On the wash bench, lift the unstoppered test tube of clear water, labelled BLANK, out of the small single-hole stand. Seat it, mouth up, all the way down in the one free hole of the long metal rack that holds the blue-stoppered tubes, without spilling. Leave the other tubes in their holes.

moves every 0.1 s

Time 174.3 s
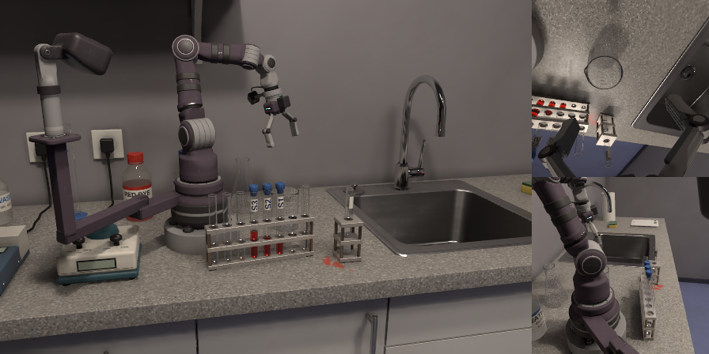C516 R508552533524597496560489579092e452499525

hold
R501500497501503499500
R503500493503508498495
R506501486506516497500
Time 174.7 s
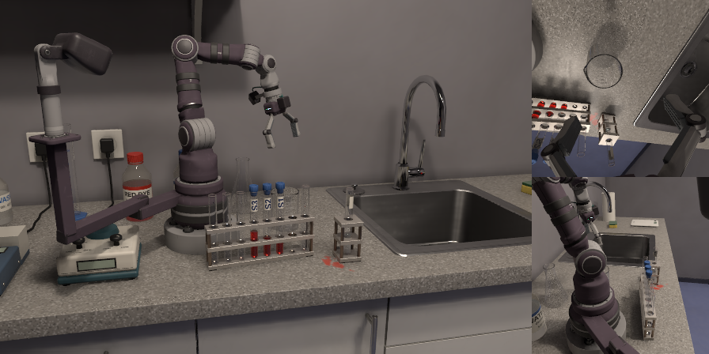C516 R509552532525597496564486576087e452499525

R509501479509523496489
R512502473512529495500
R513502470514533494483
R513502469515535494500
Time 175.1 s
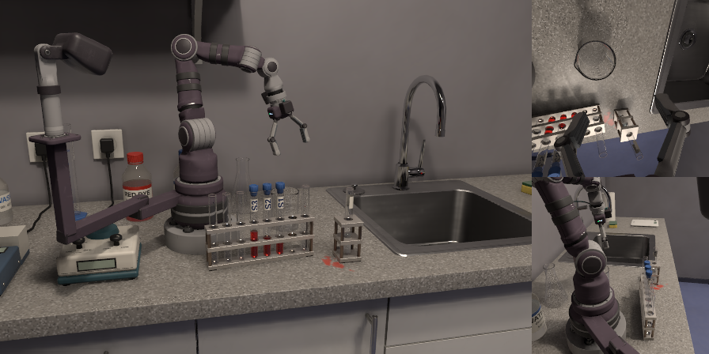C516 R513553523530595501584473546071e453498523

R513502469515535495481
R514503468516535495500
R514503468516535496485
R514503468517535496500
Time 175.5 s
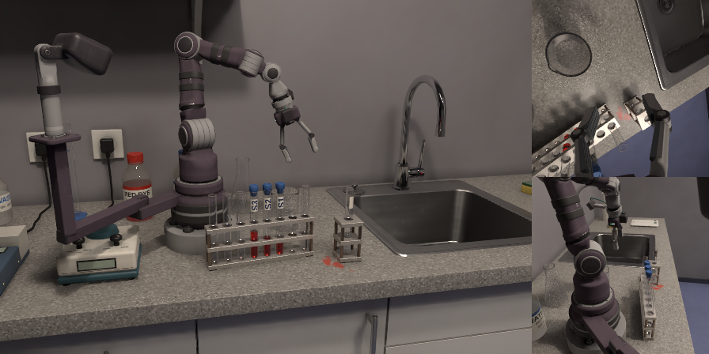C516 R518554512537593505593463502048e456497519

R513503468518534496490
R513504468519534496500
R513504468519534497496
R514504468520533498500
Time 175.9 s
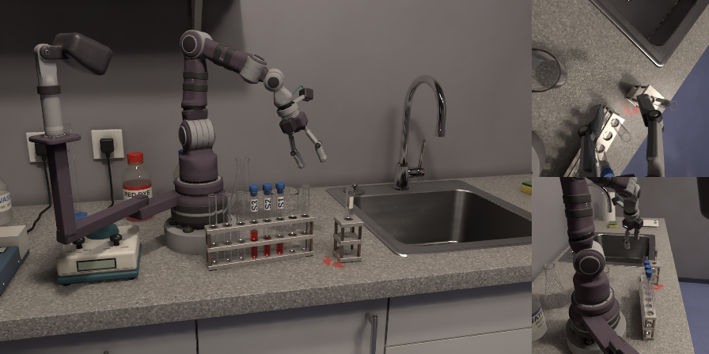C516 R522555501544589510583465456040e460495512

R514504468521533498500
R514504468521533499500
R514504468521532499500
R513505469521531500500
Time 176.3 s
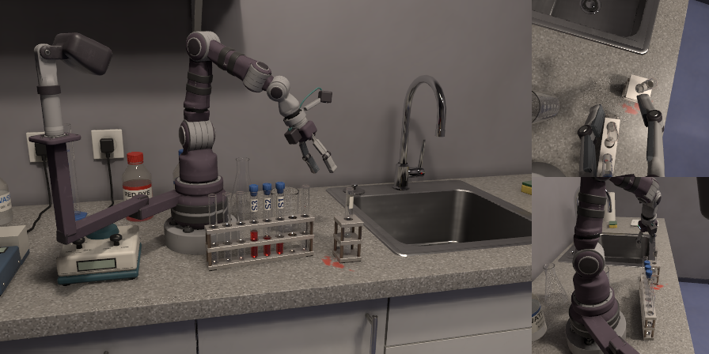C516 R527557490550586515558480421040e465496503

R512505471521529500500
R510504476518524500500
R508503482514518500500
R505502488508511500500
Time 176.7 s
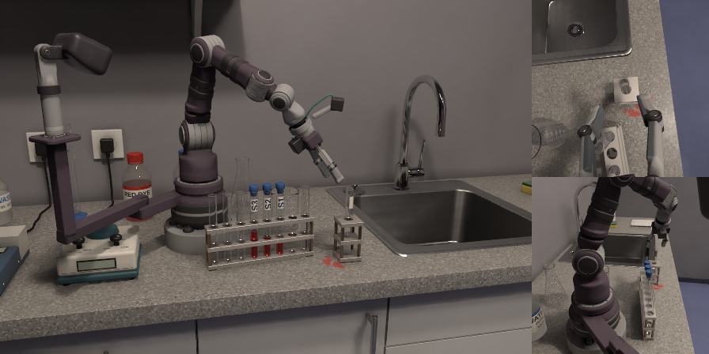C516 R531558482554582518534498406040e468498494

R502501494504506500500
hold
hold
hold
R508506503
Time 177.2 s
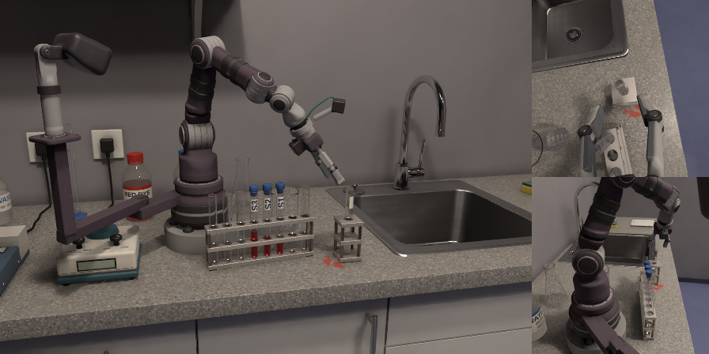C516 R531558481554582518531500405040e469499493

R515512506
R520517508
R520518508500500500487
R517516506
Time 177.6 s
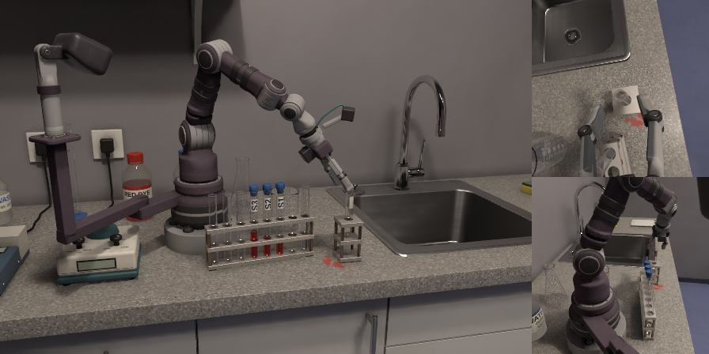C516 R537563483554582518531500405040e473501490

R512512504
R507507502
hold
hold
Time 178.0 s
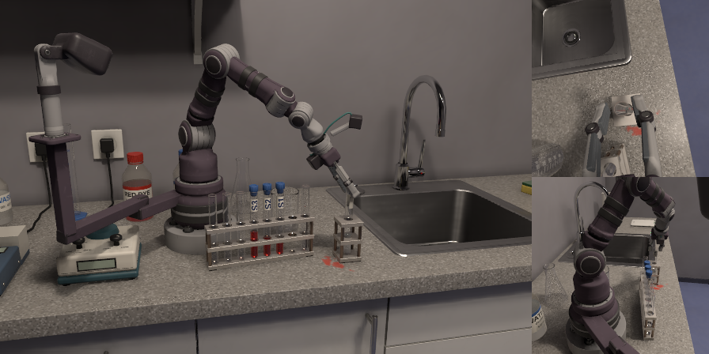C516 R540567484554582518531500405027e476503488

R500500500500500500481
hold
hold
hold
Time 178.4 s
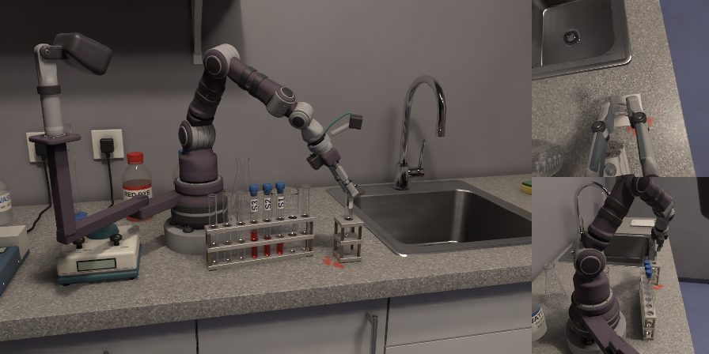C516 R540567484554582518531500405016e476503488

hold
hold
R500499500
R500491500
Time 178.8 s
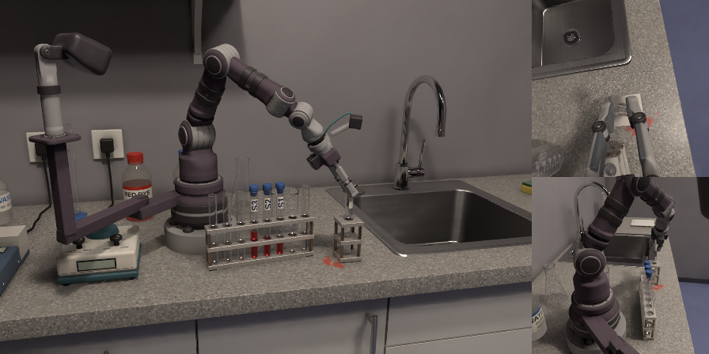C516 R540567484554582518531500405015e476503488

R500480500
R500467500
R500457500
R500452500
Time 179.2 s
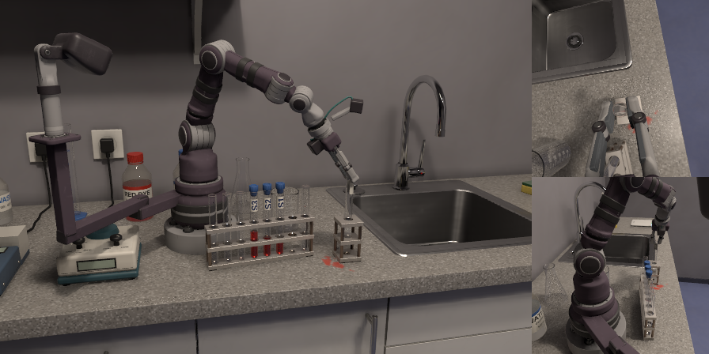C516 R540557484554582518530500405015e473501491

R499453500
R491461499
R481471498
R471483496
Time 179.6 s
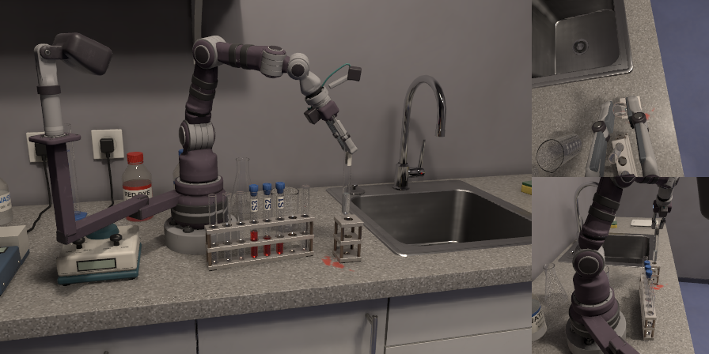C516 R537543483554582517530500405015e469498494

R465493495
R460499494
R458503494
R456507499
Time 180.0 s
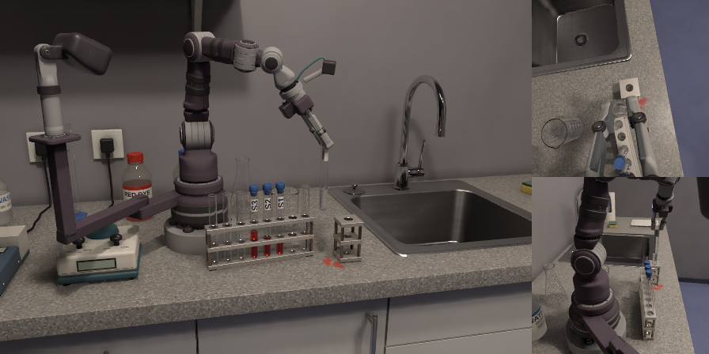C516 R524541481555582517530500405015e464496501

R457509506
R467508513
R478505516
R489503513
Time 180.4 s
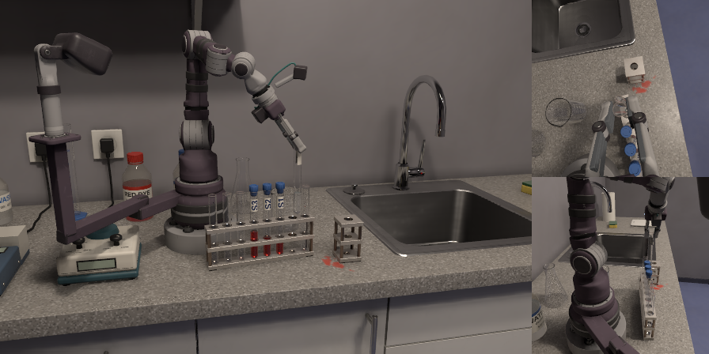C516 R512543484555582517530500405015e461495510

hold
hold
hold
hold
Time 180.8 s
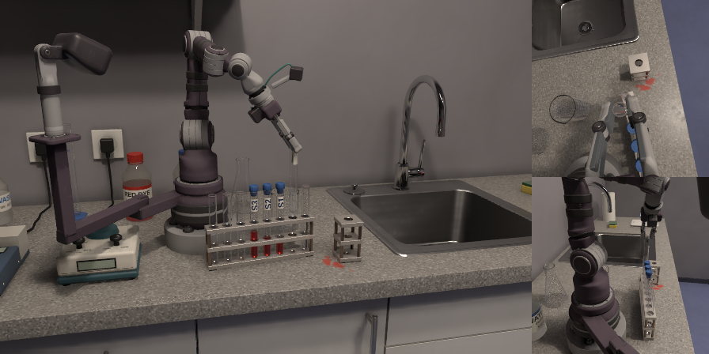C516 R511544486554582518531500405015e461495512

R500504500
R500509500
R500515500
R500518500
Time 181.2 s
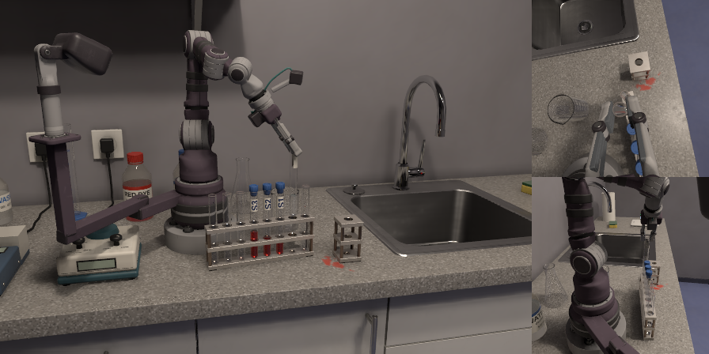C516 R511547486554582518531501405015e461495511

R499525500
R499532500
R499537500
R500537500
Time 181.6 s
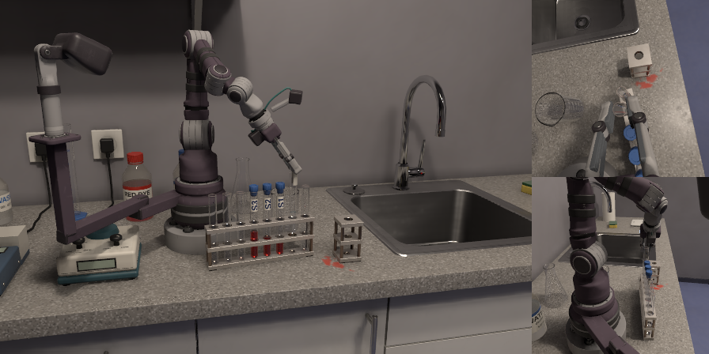C516 R511557486555582518531501405015e462495508

R500530500
R499522500
R499515500
R499510500
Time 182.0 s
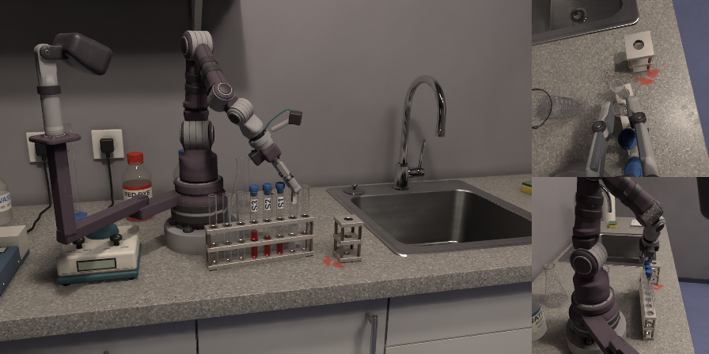C516 R511566486554582518531500405015e462496503

R500505500
hold
hold
R500501500500500500515
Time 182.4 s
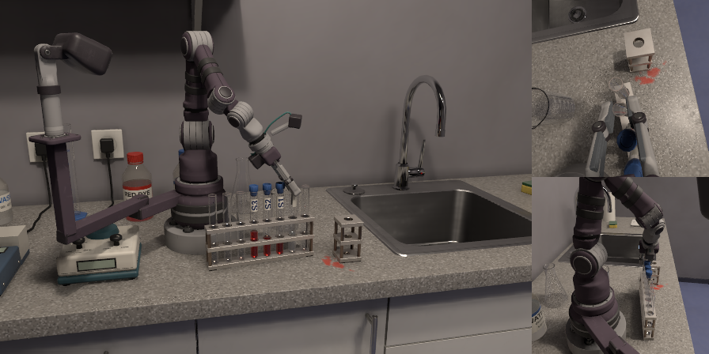C516 R511567486554582518531500405015e462496502

hold
hold
hold
hold
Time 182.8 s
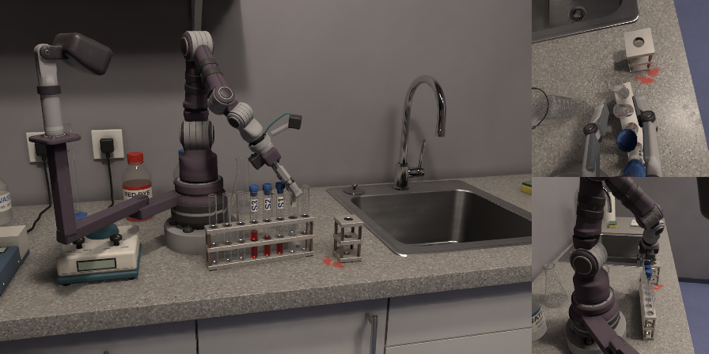C516 R511567486554582518531500405030e462496501

hold
R500498500500500500518
R498488499
R495477498
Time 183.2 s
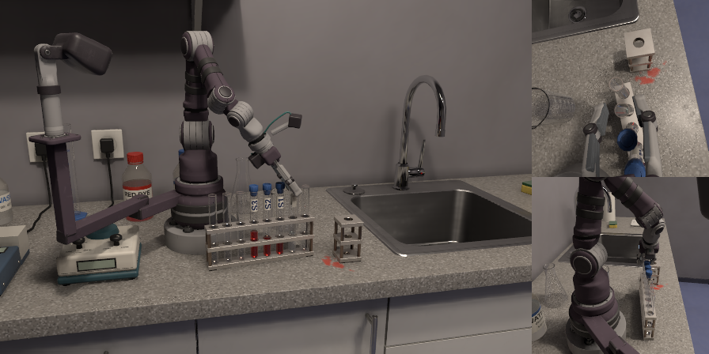C516 R511566486554582518531500405033e462496502

R489465496
R485458495
R483460495
R485469496
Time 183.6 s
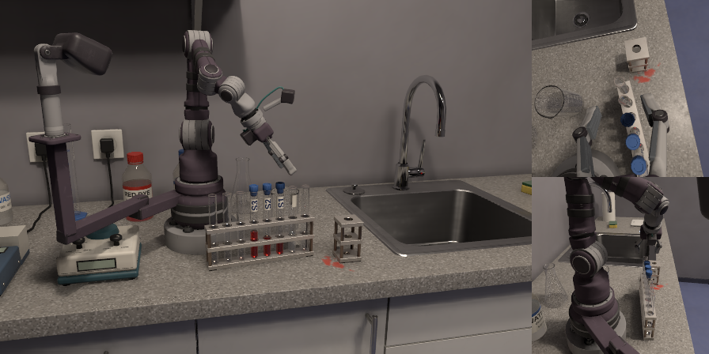C516 R506553485555582518530500405048e461495511

R490482497
R495492498
hold
hold
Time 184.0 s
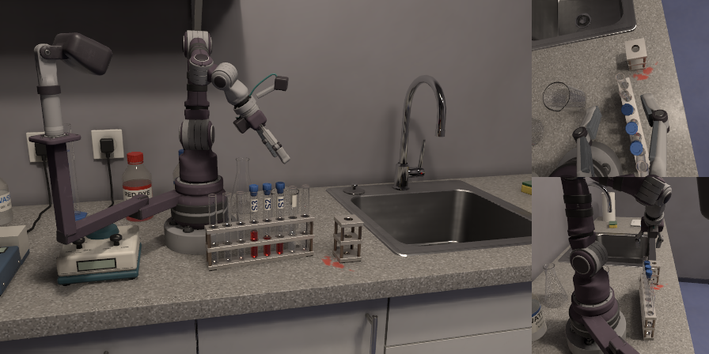C516 R504548484554582518531500405048e461495512

hold
hold
hold
hold
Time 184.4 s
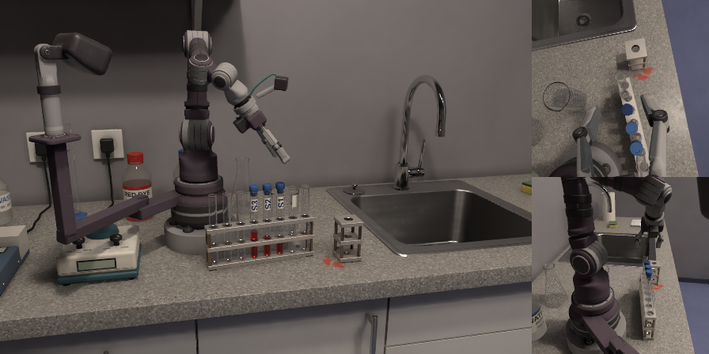C516 R504548484554582518531500405048e461495512

hold
hold
hold
hold
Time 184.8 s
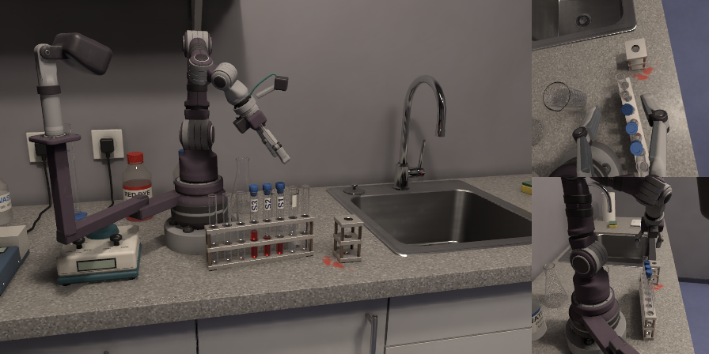C516 R504548484554582518531500405048e461495512

hold
hold
hold
hold
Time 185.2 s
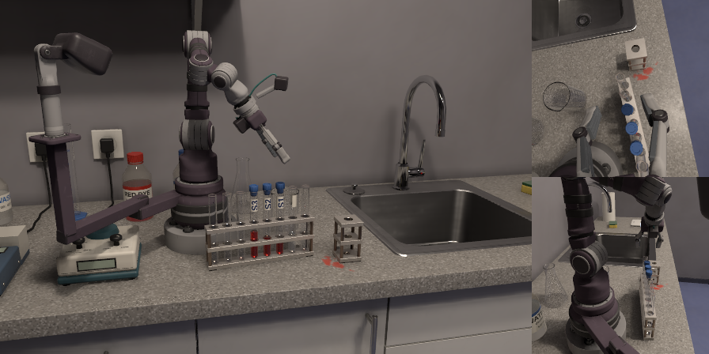C516 R504548484554582518531500405048e461495512

done
